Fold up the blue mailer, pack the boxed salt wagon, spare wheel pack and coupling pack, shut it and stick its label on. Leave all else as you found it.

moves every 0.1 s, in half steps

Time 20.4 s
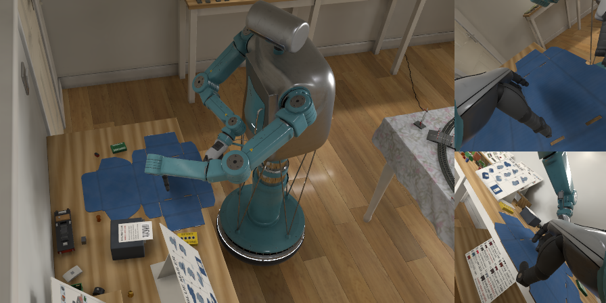C545 R508848568472591469440458432033t516513609i516580610m506543574e502815666 L466846558517598505531499405072t515512623i516395624m506456574e531786521

R496514501 L500542500
L500542500
L501536501
L500528500
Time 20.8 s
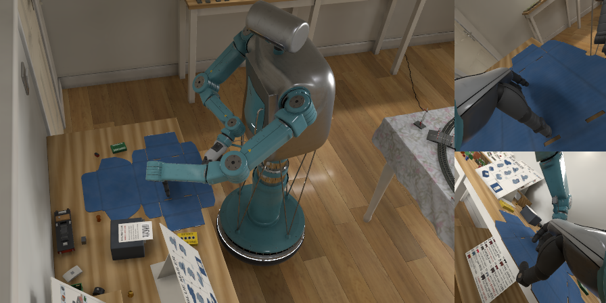C545 R507850568472591469440458432033t516513609i516580610m506543574e503815666 L466854558517598505531499405072t515512623i516395624m506456574e530790524

L500526500
L499526501
L500522500
R499502499
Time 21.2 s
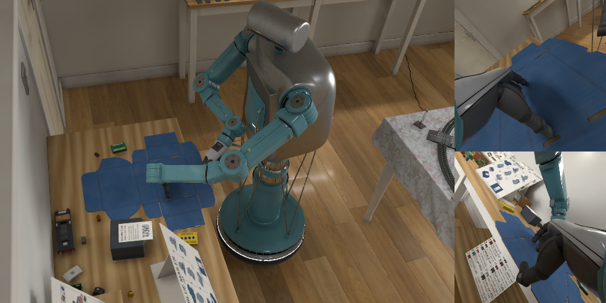C545 R508850568472591469440458432033t516513609i516580610m506543574e503815666 L465856558516599506531501405073t516514622i517395624m506456574e529791526

Li498499500
Lt498497501
hold
Lt497496501
R496500498 Li498498499
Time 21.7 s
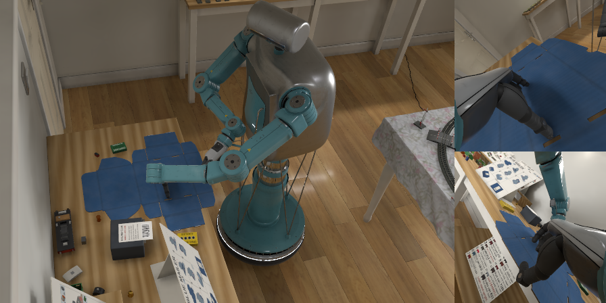C545 R508850568472591469440458432033t516513609i516580610m506543574e503815666 L465856558516599506531501405074t517514622i516396624m506456574e529791526

hold
Lt496495502i497497499
hold
Lt496494502
